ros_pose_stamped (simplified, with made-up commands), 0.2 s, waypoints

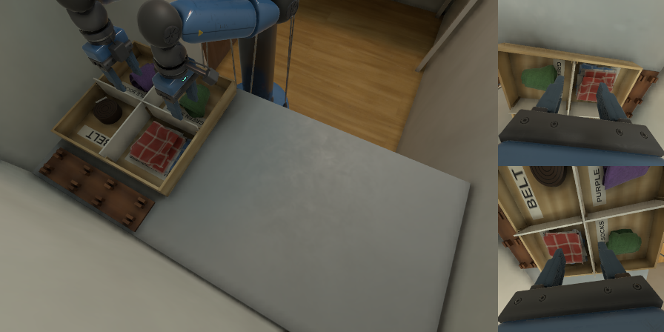R 429 -91 204, 8 6 -100, -100 -1 -8, 57. L 427 100 204, 8 -5 -100, 100 1 8, 57. Base. Camera 664 456 731, -30 -22 -93, -50 86 -4
right_pose: {position: {x: 0.4294, y: -0.0907, z: 0.2044}, orientation: {x: -0.710, y: 0.703, z: -0.007, w: 0.048}}
right_gripper: {position: 0.0573}
left_pose: {position: {x: 0.4266, y: 0.1000, z: 0.2042}, orientation: {x: 0.703, y: 0.710, z: 0.011, w: 0.046}}
left_gripper: {position: 0.0571}
base: {forward: 0.0000, left: 0.0000, turn_left: 0.000}

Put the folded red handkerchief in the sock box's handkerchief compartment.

right_pose: {position: {x: 0.4135, y: -0.1080, z: 0.2141}, orientation: {x: -0.707, y: 0.705, z: -0.020, w: 0.052}}
right_gripper: {position: 0.0643}
left_pose: {position: {x: 0.4115, y: 0.1179, z: 0.2129}, orientation: {x: 0.702, y: 0.709, z: 0.022, w: 0.053}}
left_gripper: {position: 0.0651}
